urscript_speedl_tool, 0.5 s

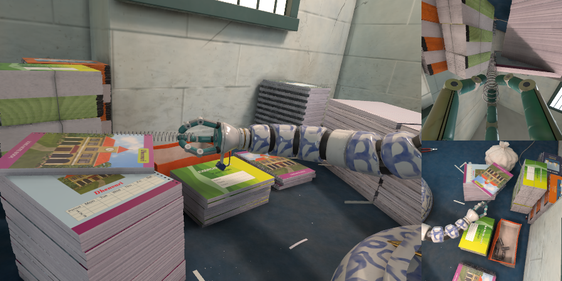R -52 237 693, -98 0 -19, 17 -41 -90, 20, tips 0 -19 146, 14 8 145, -16 10 146. Camera 480, 3 33 94, 100 -9 0

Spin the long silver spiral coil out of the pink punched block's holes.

speedl(in_tool([0.001, 0.000, 0.001, -0.02, 0.01, 1.32]), a=5)
rq_move(188)
set_thumb([0.000, -0.020, 0.003])
set_index([0.022, 0.013, 0.004])
set_middle([-0.019, 0.011, 0.003])
